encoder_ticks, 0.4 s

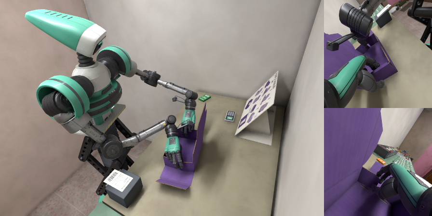R joints 23 -6 -49 75 -45 -116 116, 446 -81 46, 29 -31 -91, 13 -92 36, 17, tips 20 33 123, 22 68 126, 1 62 125, -10 42 59, -22 41 54. L joints 30 44 -41 91 87 -71 -69, 425 156 48, 2 -5 -100, 3 100 -5, 29, tips 15 -25 124, 24 -69 126, 6 -69 126, -10 -40 66, -22 -39 60. Torso joints 383. Base. Camera 621 -675 792, -31 78 -55, 95 31 -10
2308,1984,1493,2906,1533,730,3370,17,20,33,123,22,68,126,1,62,125,-10,42,59,-22,41,54,2389,2548,1580,3087,3041,1241,1260,29,15,-25,124,24,-69,126,6,-69,126,-10,-40,66,-22,-39,60,383,0,0,2048

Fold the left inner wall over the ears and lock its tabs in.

2309,1981,1495,2906,1530,729,3366,26,15,26,125,24,68,125,5,67,125,-10,41,68,-21,39,59,2393,2544,1577,3081,3040,1237,1262,29,15,-25,124,24,-69,126,6,-68,126,-9,-41,67,-21,-39,60,383,0,0,2048
